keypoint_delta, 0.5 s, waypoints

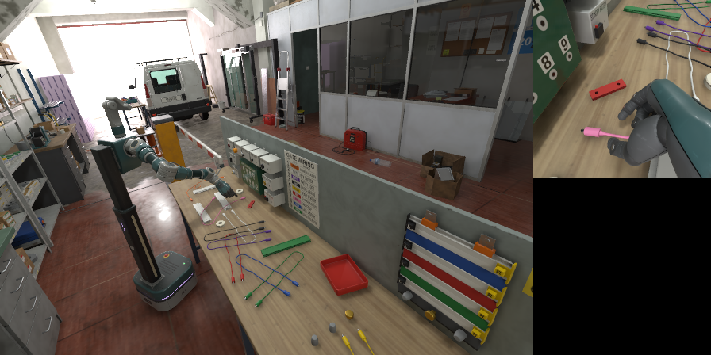R -308 840 1530, 50 81 30, 47 4 -88, 16, tips 15 25 124, 15 69 126, 7 43 74, -10 40 66, -21 39 59. Base. Camera 1763, -5 44 90, 99 11 0

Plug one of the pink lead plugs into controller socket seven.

R543545509488500511490499526t500501500i500497499m499500501r500500501l500499500 B500500500
